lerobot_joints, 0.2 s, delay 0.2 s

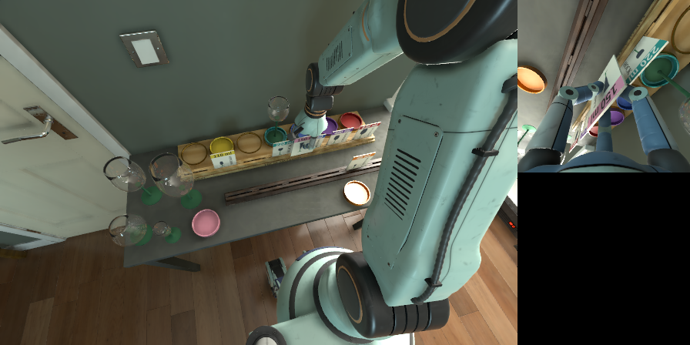R joints 7 19 118 1 36 -8, 401 -55 139, -1 0 -100, 100 0 -1, 0, tips 0 -7 146, 6 5 145, -4 5 145. Torso joints 286. Base. Head -14 62. Camera 34 195 717, 45 -11 -88, -24 -97 0
{"j1.pos": 7.4, "j2.pos": 19.2, "j3.pos": 118.5, "j4.pos": 1.0, "j5.pos": 35.9, "j6.pos": -8.2, "grip.pos": 0, "thumb_x.pos": 0.0, "thumb_y.pos": -7.2, "thumb_z.pos": 145.7, "index_x.pos": 5.6, "index_y.pos": 5.1, "index_z.pos": 144.7, "middle_x.pos": -4.0, "middle_y.pos": 5.1, "middle_z.pos": 145.3, "t1.pos": 285.8, "forward.pos": 0.0, "left.pos": 0.0, "turn_left.pos": 0.0, "pan.pos": -13.8, "tilt.pos": 62.2}

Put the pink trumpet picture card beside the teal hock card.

{"j1.pos": -6.3, "j2.pos": 19.0, "j3.pos": 117.3, "j4.pos": -0.8, "j5.pos": 37.0, "j6.pos": 6.9, "grip.pos": 32, "thumb_x.pos": 0.0, "thumb_y.pos": 24.5, "thumb_z.pos": 120.1, "index_x.pos": -27.9, "index_y.pos": -17.0, "index_z.pos": 108.5, "middle_x.pos": 30.0, "middle_y.pos": -18.0, "middle_z.pos": 106.4, "t1.pos": 285.8, "forward.pos": 0.1, "left.pos": 0.0, "turn_left.pos": 0.0, "pan.pos": -13.6, "tilt.pos": 62.2}
